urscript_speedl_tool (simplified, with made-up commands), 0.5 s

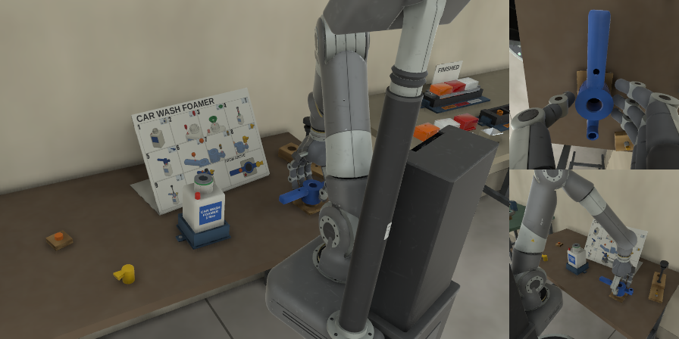R 231 843 1313, 0 100 0, -60 0 80, 67, tips 0 -47 176, 30 45 178, 0 44 178, -30 45 178. Base. Camera 911, 3 52 86, 100 -6 0

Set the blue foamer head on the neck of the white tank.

speedl(in_tool([0.000, 0.000, 0.000, 0.00, 0.00, 0.00]), a=5)
rq_move(181)
set_thumb([0.000, 0.006, 0.000])
set_index([0.000, -0.014, 0.000])
set_middle([0.000, -0.010, 0.000])
set_ring([0.000, -0.014, 0.000])
set_base([0.000, 0.000, 0.000])
